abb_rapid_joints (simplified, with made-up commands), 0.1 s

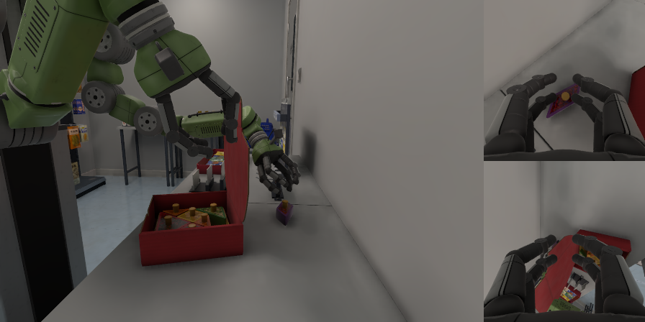R joints 16 -12 78 67 93 -151 -141, 540 -210 1029, 37 38 -85, -80 -33 -50, 24, tips 18 -20 146, 18 20 147, -18 20 147, -18 -20 146. L joints 8 -13 66 45 62 -79 56, 641 126 855, 55 -51 -66, -68 -73 0, 24, tips 18 20 147, 18 -20 147, -18 -20 147, -18 20 146. Torso joints 669. Base. Camera 654 -579 1083, -19 96 -23, 98 20 1
T_ROB_R: MoveAbsJ [16.3,-11.5,78.4,67.3,93.5,-151.2,-141.4], v10, fine, tool0;
T_ROB_R: g_MoveTo 23.8;
T_ROB_R: Set_thumb [18.4,-19.8,146.3];
T_ROB_R: Set_index [18.4,20.0,146.7];
T_ROB_R: Set_middle [-18.4,20.5,146.5];
T_ROB_R: Set_ring [-18.4,-20.3,146.5];
T_ROB_L: MoveAbsJ [7.9,-13.2,66.0,44.6,62.0,-79.4,55.9], v10, fine, tool0;
T_ROB_L: g_MoveTo 23.9;
T_ROB_L: Set_thumb [18.4,20.0,146.6];
T_ROB_L: Set_index [18.4,-20.0,146.8];
T_ROB_L: Set_middle [-18.4,-20.2,146.8];
T_ROB_L: Set_ring [-18.4,20.1,146.5];
Set_torso [668.6];
Set_base [0.0,0.0,0.0];

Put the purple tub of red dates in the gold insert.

T_ROB_R: MoveAbsJ [16.3,-11.4,78.3,67.2,93.4,-151.1,-141.5], v10, fine, tool0;
T_ROB_R: Set_index [18.4,19.9,145.9];
T_ROB_R: Set_middle [-18.4,20.6,147.1];
T_ROB_R: Set_ring [-18.4,-20.4,146.4];
T_ROB_L: MoveAbsJ [6.8,-12.9,66.0,44.6,61.3,-78.6,56.4], v80, fine, tool0;
T_ROB_L: g_MoveTo 24.6;
T_ROB_L: Set_thumb [18.4,20.4,146.8];
T_ROB_L: Set_index [18.4,-20.3,146.9];
T_ROB_L: Set_middle [-18.4,-20.1,147.2];
T_ROB_L: Set_ring [-18.4,20.4,147.2];
